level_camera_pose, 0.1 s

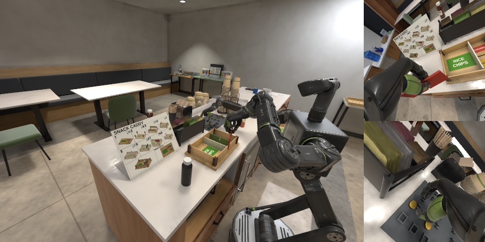R 252 602 1322, 1 100 0, -90 1 44, 37, tips 15 21 124, 24 73 125, 7 73 125, -10 41 66, -21 40 59. L 284 387 719, -1 100 0, 93 0 -36, 1, tips 15 -38 125, 23 -54 125, 6 -55 125, -10 -43 56, -22 -41 51. Base. Camera 888, 2 43 90, 100 -4 0
R563650580501600500410501544037t500500500i500500500m500500500r500500500l500500500 L571597430499600500593500464001t500500500i500500500m500500500r500500500l500500500 B500500500

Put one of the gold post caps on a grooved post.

R563657581500600500410500544037 L571597430499600500593500464000t503485495i498509496m500507496
